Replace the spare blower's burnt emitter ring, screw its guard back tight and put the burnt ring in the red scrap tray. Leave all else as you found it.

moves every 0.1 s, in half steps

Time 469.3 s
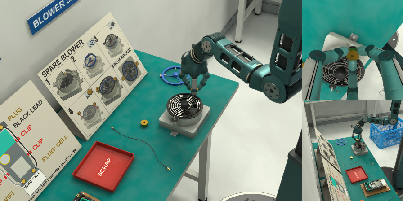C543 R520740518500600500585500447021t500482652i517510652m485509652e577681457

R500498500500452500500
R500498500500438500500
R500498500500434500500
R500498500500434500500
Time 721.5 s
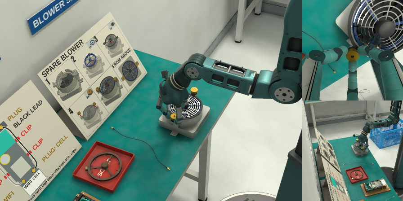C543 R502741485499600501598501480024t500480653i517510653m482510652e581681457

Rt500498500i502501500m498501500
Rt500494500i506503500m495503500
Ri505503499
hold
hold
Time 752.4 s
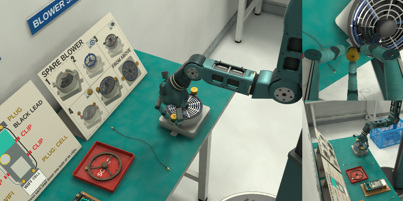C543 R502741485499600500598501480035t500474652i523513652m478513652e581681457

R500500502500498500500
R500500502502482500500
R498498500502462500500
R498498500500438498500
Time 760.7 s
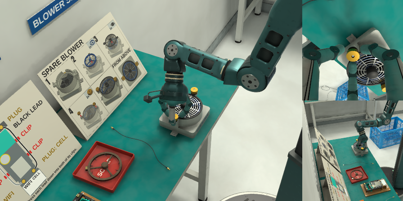C543 R502741485499600500512500599036t500473652i523513652m477513652e561680468

R500500500500480498500
hold
R500500500500500500500
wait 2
Rt500505500i496497500m503498500
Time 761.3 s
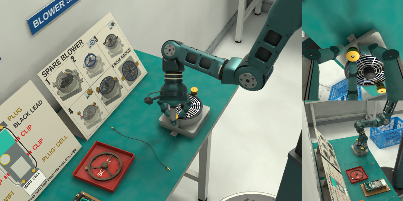C543 R502741485500600500507500600036t500473652i523513652m477513652e559679469

hold
Rt500505500i496497500m503498500
Rt500505500i495497500m504498500
Rt500505500
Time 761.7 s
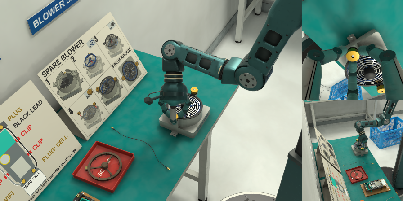C543 R502741485500600500507500600026t500480652i518510653m481511652e559679469

Rt500505500i499500500m504498500
Rt500499500m504498500
Rt500502499i496498498m501499499
Rt500507496i490494495m507496496
Rt500511495i486492493m511494494
R500500500500506500500
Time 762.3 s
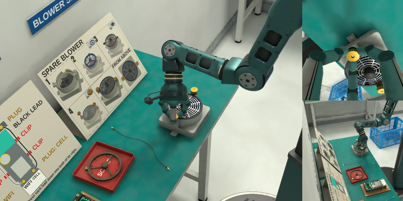C543 R502741485500600500507500600021t500482652i516509652m484510652e559679469

R500498500500518500500
R502498502500534500500i488493494
R502500502500552500500
R500500502500562500500t500510496i487492494
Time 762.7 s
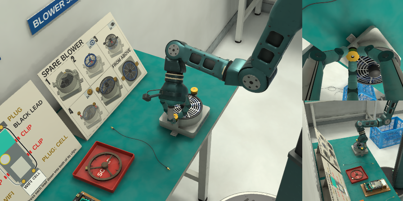C543 R502741485500600500530500595020t500482652i516509652m484509652e563680467

R502500500500566500500t500512495i486491493m512493494
R502500500500566502500t500513495i484490492m514492493
R502500500500566502500t500511495i486491492m512493494
R500500500500566500500t500513494i484490491m514492493
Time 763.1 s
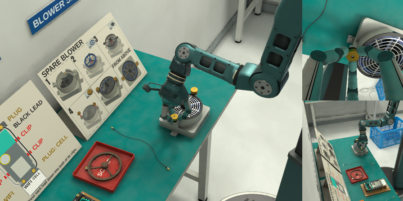C543 R502741485499600500572501570020t500482652i516509652m484509652e570681462

R500500500502566500500i484490491m514491492
R502500500502564500500t500511495i486491493m512493494
R502500500500564500500t500510496i488492494m511494495
R502500500500566500500t500511495i486491493m512493494
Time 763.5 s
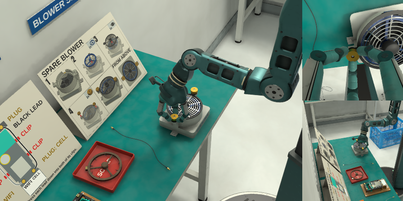C543 R501741485500600500596500529020t500482652i516509653m484509652e576681458

R502500498500566500500t500513494i484490491m514492492
R502500498500558500500t500512494i486491492m512493493
R502500498500546500500t500513494i485490491m514492492
R502500500502532500500i484490490m514491492
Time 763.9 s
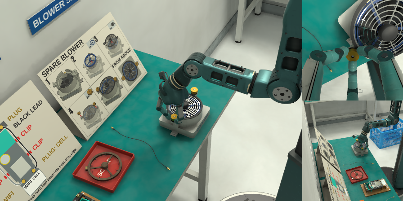C543 R501741485500600500599500487020t500482652i516509652m484509651e580681457

Ri484490491
Rt500512495i487491493m512493494
R502500498500500500500t500510495i489492494m509494495
Ri489492494m509494495
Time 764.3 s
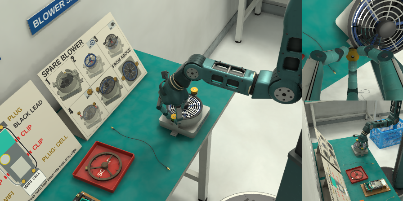C543 R501741485499600501598501480020t500482652i516509652m484509652e581681457

Ri488492494m510493495
Rt500506498i493495497m506496498
Rt500501500i499500500m501500500
Rt500499500i501500500m499500500
R500500500t500499500i501501500m499501500
Rt500498499i501501499m498501499
Rt500498499i502501499m497501499
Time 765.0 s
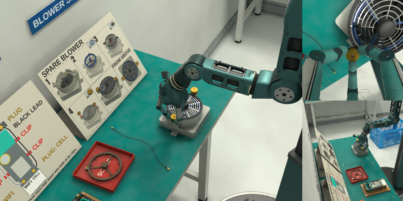C543 R502741485500600501598501480024t500480653i518510653m483510652e580681457

R500500500t500493499i506503499m495503500
Rt500495500i505503500
Rm497502501
hold
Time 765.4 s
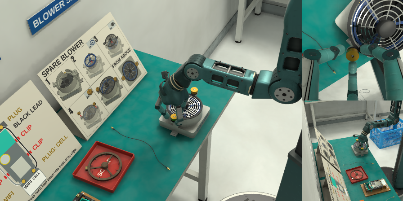C543 R502741485500600501598501480035t500474652i523513652m478513652e581681457

R500500500500492500500
R500500500500474500500
R500500500500450500500
R500500502500428500500
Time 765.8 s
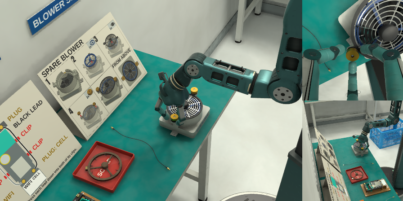C543 R502741485500600501600500499036t500474652i523513652m477513652e580681457

R500500502500414500500
R498500500500408500500
R498500500500408500500
R498500502500408498500
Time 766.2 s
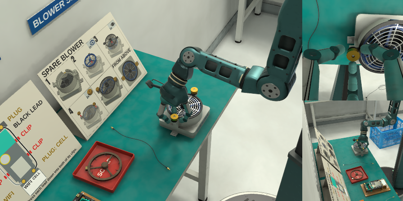C543 R502741485499600501580500560036t500474652i523513652m477513652e573681461

R500500502498408498500
R500500502498408498500
R500500500500418500500
R500500500500436500500
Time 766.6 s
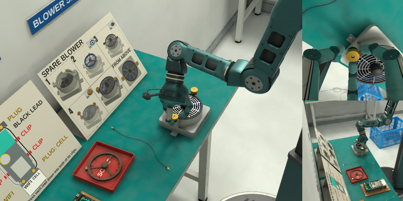C543 R502741485499600500533500595036t500474652i523513652m477513652e563680467

R500498500500458498500
R500498502500480498500
R500500500
hold
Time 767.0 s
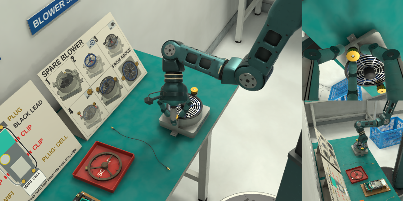C543 R502741485500600500507500600036t500474652i523513652m477513652e559679469

hold
Rt500504500i496498500m504498500
hold
Rt500504500i496498500m504498500
Rt500504500i496498500m504498500
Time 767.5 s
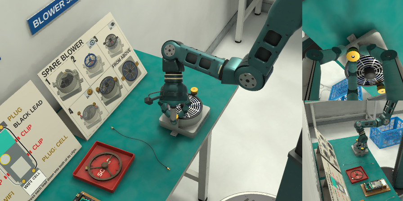C543 R502741485500600500507500600028t500478652i520511652m481511652e559679469

Rt500504500i496498500m504498500
Rt500504500i496498500m504498500
Rt500502500i500500499m501500500
Rt500504498i494496497m506497497
Rt500509496i487493494m512493494
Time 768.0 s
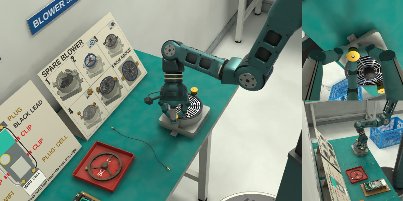C543 R502741485500600500507500600022t500481652i517510652m483510652e559679469

Rt500512494i482490491m517490491
R500500500500506500500m516491491
R500500500500518500500i484491491
R500498500500534500500
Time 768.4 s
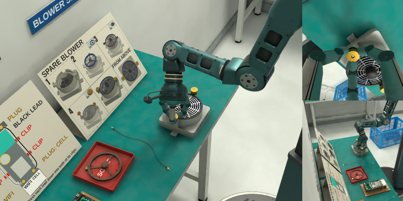C543 R502741485500600500516500599020t500482652i516509652m484509652e560679468

R500498500500552500500
R500498500500562502500
R500498500500566502500
R500498500500566500500
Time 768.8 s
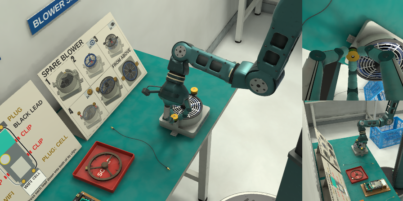C543 R502741485500600500558500581020t500482652i516509652m484509652e567681465

R500498500500564500500
R502498500502564500500
R502498500502566502500
R502498500500566502500
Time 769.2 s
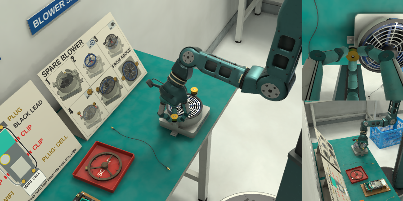C543 R502741485500600500589500545020t500482652i516509652m484509652e574681460

R502498500500564500500
R502500500500564500500
R502500500502566500500
R502498500502560500500
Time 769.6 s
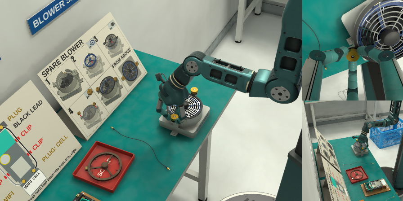C543 R502741485500600500600500499020t500482652i516509652m484509652e579681457

R502498500500546500500
R500498500500530500500
R500498500500514500500
hold
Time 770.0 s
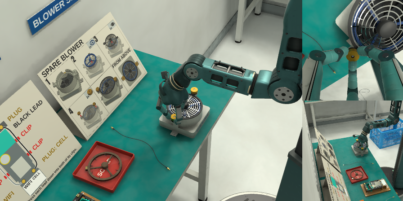C543 R501741485500600500598500480020t500482652i516509652m484509652e580681457

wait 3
R502496500
hold
hold
Rt500509496i488493494m512493494
Rt500504499i495497498m505497498
Rt500499500i501500500m499500500
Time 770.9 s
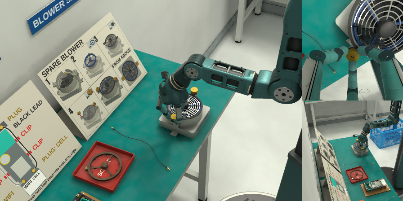C543 R502741485500600500598500481022t500481652i517510652m484509652e580681457

Rt500499500
Rt500498499i501501499m499501499
Rt500498499i502501499m498501499
Rt500495500i504503500m495503500
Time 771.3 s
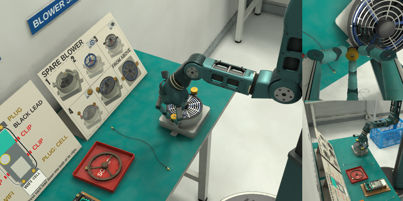C543 R502741485500600500598500481026t500478652i519511652m482511652e580681457

hold
Ri503502501
Rt500498500
R500500500500498500500
R500500500500484500500i501501500
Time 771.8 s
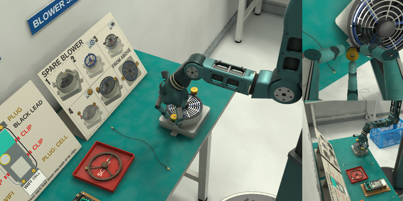C543 R502741485500600500598500481035t500474652i522513653m478513652e580681457

R500500500500464500500
R500500500500440500500
R498500500500420500500
R498500500500410500500
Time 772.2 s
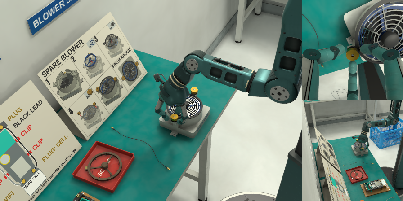C543 R502741485500600500598500521036t500473652i523513652m478513652e578681458

R498500502500406500500
R500500502500408500500
R498500502500408500500
R498500502498408500500
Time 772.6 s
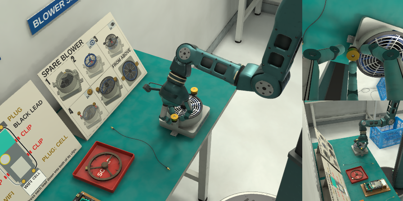C543 R502741485499600501562500578036t500473652i523513652m478513652e569681463

R500498502498410498500
R500498500500426498500
R500500500500446500500
R502500500500470500500
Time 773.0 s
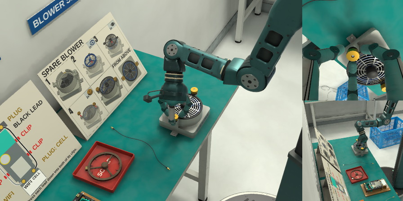C543 R501741485499600500512500599036t500473652i523513652m478513652e560679468

R502500500500488498500
hold
hold
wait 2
R498500500
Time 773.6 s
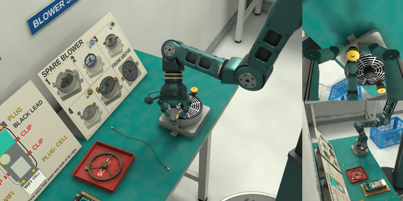C543 R502741485500600500507500600036t500473652i523513652m478513652e559679469

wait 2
R500502502t500501500i498499500m502499500
Rt500504500i496497500m504498500
R500500500
Rt500504500i496497500m504498500
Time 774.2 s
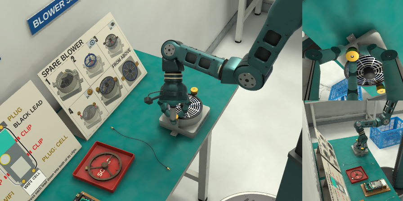C543 R501741485500600500507500600030t500477652i520511653m480511652e559679469

Rt500504500i496497500m504498500
R500500500t500504500i496497500m504498500
Rt500504500i495497500m501500500
Rt500501499i496498498m504498498
Rt500506497i490494495m510494495
Rt500508496i488493493m513492493
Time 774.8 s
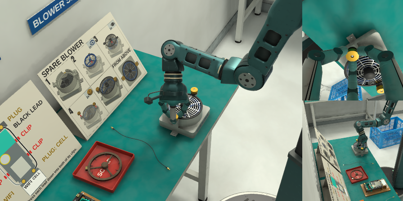C543 R501741485500600500507500600022t500480652i516509653m483510652e559679469

R500500500500502500500m512493494
R500500500500508500500
R500498498500518500500t500508496
R500498498500530500500m512493494
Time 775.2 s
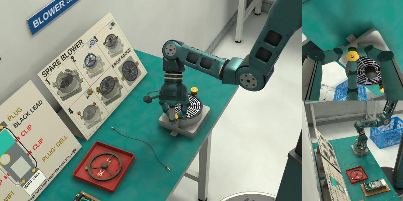C543 R501741485500600500516500599021t500481651i516509652m483510652e560679468

R500500498500540500500t500508497i488493494
R500500500500546502500t500509496i486492492m514491492
R500498500500546502500t500510496m515491492
R500500500500546500500t500511495i485491491m516490491
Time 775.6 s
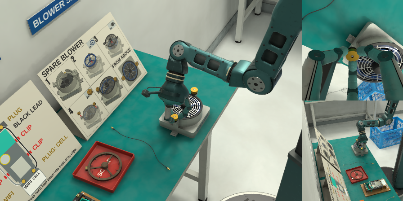C543 R502741485500600500547500588020t500481651i515509652m484509652e565680466

R500500498500546500500
R500498500500546500500
R500498500500544500500
R500498500502546500500
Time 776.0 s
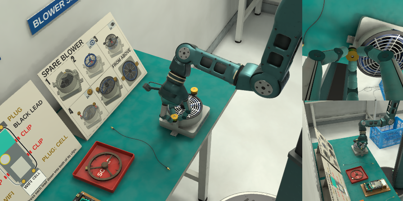C543 R502741485500600499574500567020t500481651i515509652m484509652e570681463

R500498500502546502500
R500498500500546502500
R498498500500544500500
R498498500502544500500
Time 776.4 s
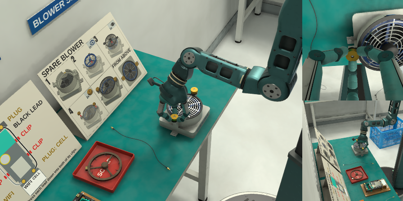C543 R502741485500600500592500539020t500481651i515509652m484509652e574681460

R498498498502546502500
R498498498500546502500
R500498500500546500500
R500498500500546500500
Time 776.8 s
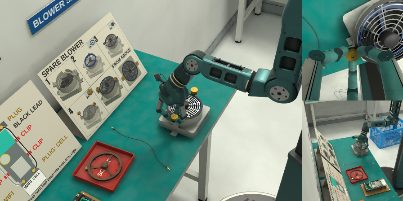C543 R502741485500600500600500506020t500481651i516509652m484509652e578681457

R498498498500544500500
R498498498500536500500
R498498500500528500500
R498498500500516500500
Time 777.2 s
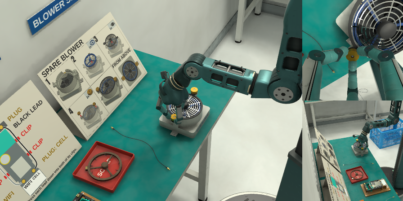C543 R502741485500600500598500481020t500482651i516509652m484509652e580681457

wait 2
Rt500508496i487493493m512492493
Rt500503499i495497498m505497498
Rt500499500i501500500m499500500
Rt500499500
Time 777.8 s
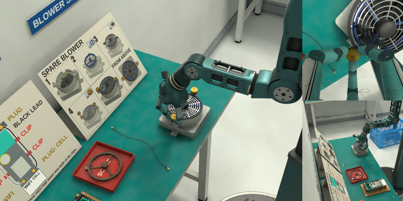C543 R501741485500600500598500480023t500481652i517510653m483510652e580681457

Rt500498500i501501500m499501500
Rt500497500i501501500m499501500
Rt500495500i504502499m496503499
Ri505503499m496502500
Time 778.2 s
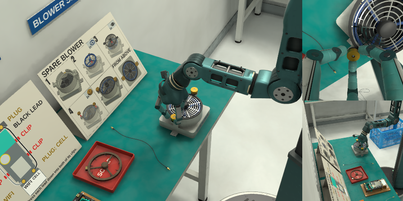C543 R501741485500600500598500480028t500477652i519511653m481511652e580681457

Rt500497501i504502500m496502500
hold
R502500500500498500500
R502500500500484500500t500499500
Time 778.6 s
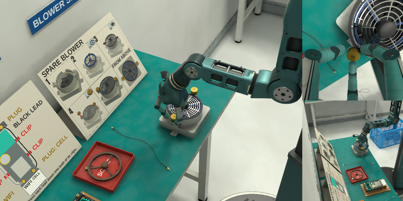C543 R501741485500600500598500481036t500474653i523513652m477513652e580681457

R502500500500464500500
R500500500500440500500
R500500500500420500500
R500500502500410500500
